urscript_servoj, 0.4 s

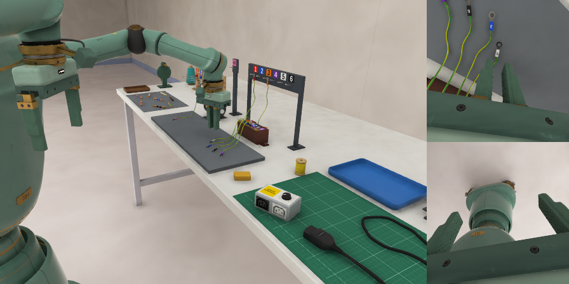R joints 130 41 -83 125 -103 121 -135, 386 -143 215, 0 0 -100, 0 -100 0, 110. L joints 124 45 -121 75 133 -91 108, 615 357 57, 1 2 -100, -83 56 0, 14. Torso joints 198. Base. Camera 719 -647 416, -10 92 -38, 99 10 0
servoj([2.2611, 0.7130, -1.4547, 2.1736, -1.7985, 2.1066, -2.3513]) # right
rq_move(0) # right
servoj([2.1561, 0.7859, -2.1160, 1.3122, 2.3261, -1.5902, 1.8772]) # left
rq_move(224) # left
set_torso([0.198])
set_base([0.000, 0.000, 0.0000])

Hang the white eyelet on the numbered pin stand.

servoj([2.2619, 0.7127, -1.4542, 2.1733, -1.7979, 2.1073, -2.3514]) # right
servoj([2.1300, 0.7927, -2.1207, 1.3212, 2.3155, -1.5529, 1.9308]) # left
